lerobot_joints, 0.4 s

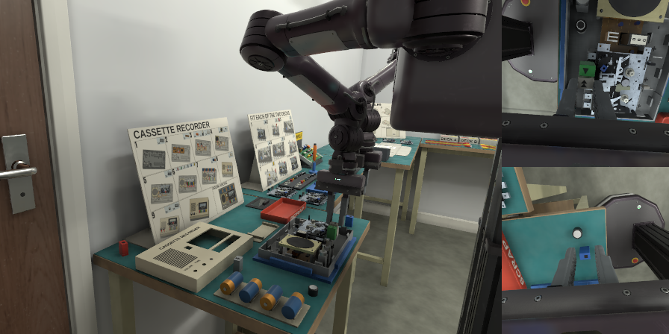R joints 88 74 -124 141 -65 -28 63, 234 -248 886, 0 0 -100, -100 3 0, 25. L joints 87 -12 -118 105 -71 -7 116, 244 -43 857, 0 14 -99, 100 -1 0, 19. Torso joints 790. Base. Camera 63 758 1183, 46 -86 -24, -88 -48 3
{"right_j1.pos": 87.6, "right_j2.pos": 74.1, "right_j3.pos": -124.0, "right_j4.pos": 140.9, "right_j5.pos": -65.4, "right_j6.pos": -27.9, "right_j7.pos": 62.6, "right_grip.pos": 22, "left_j1.pos": 86.9, "left_j2.pos": -11.6, "left_j3.pos": -118.4, "left_j4.pos": 105.1, "left_j5.pos": -70.9, "left_j6.pos": -6.6, "left_j7.pos": 115.8, "left_grip.pos": 18, "t1.pos": 790.5, "forward.pos": 0.0, "left.pos": 0.0, "turn_left.pos": 0.0}

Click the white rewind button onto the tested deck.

{"right_j1.pos": 87.6, "right_j2.pos": 74.0, "right_j3.pos": -124.0, "right_j4.pos": 140.8, "right_j5.pos": -65.4, "right_j6.pos": -27.9, "right_j7.pos": 62.6, "right_grip.pos": 22, "left_j1.pos": 86.3, "left_j2.pos": -11.7, "left_j3.pos": -119.1, "left_j4.pos": 104.4, "left_j5.pos": -70.4, "left_j6.pos": -7.1, "left_j7.pos": 115.3, "left_grip.pos": 0, "t1.pos": 790.5, "forward.pos": 0.0, "left.pos": 0.0, "turn_left.pos": 0.0}
